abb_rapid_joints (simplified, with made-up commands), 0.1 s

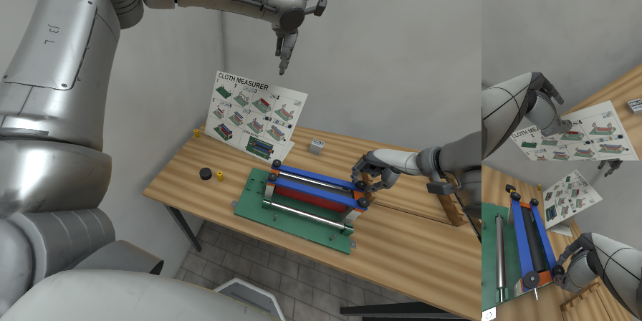R joints 81 86 -89 141 64 -40 40, 517 -207 143, 0 0 -100, 70 72 0, 9, tips 16 33 134, 23 69 136, 7 48 68, -11 47 60. L joints 116 49 -99 90 86 -62 69, 765 106 341, 0 0 -100, -100 -1 0, 24, tips 14 -23 134, 16 -79 136, 7 -47 80, -11 -43 71. Torso joints 695. Base. Camera 131 27 543, 63 24 -73, 35 -94 0
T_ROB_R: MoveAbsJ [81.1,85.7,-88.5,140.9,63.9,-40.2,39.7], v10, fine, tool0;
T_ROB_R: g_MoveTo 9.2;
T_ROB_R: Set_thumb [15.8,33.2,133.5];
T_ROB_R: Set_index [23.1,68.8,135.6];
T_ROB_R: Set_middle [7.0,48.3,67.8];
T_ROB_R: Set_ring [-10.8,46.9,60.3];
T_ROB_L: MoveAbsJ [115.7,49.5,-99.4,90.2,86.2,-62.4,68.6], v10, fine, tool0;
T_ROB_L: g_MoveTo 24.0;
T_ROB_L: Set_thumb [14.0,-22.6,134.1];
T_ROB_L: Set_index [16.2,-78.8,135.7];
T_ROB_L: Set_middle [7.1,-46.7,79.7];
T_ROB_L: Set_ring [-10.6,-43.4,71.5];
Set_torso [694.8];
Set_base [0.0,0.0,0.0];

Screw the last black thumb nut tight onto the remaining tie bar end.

T_ROB_R: MoveAbsJ [81.3,85.7,-88.5,140.9,64.3,-40.4,39.3], v10, fine, tool0;
T_ROB_R: g_MoveTo 10.0;
T_ROB_R: Set_thumb [15.8,32.5,133.5];
T_ROB_R: Set_index [19.1,69.8,135.6];
T_ROB_R: Set_middle [6.9,47.9,68.2];
T_ROB_R: Set_ring [-10.8,46.2,60.6];
T_ROB_L: g_MoveTo 23.7;
T_ROB_L: Set_thumb [13.8,-22.5,134.1];
T_ROB_L: Set_index [16.1,-79.0,134.9];
T_ROB_L: Set_middle [7.1,-47.0,79.5];
T_ROB_L: Set_ring [-10.6,-43.0,71.3];
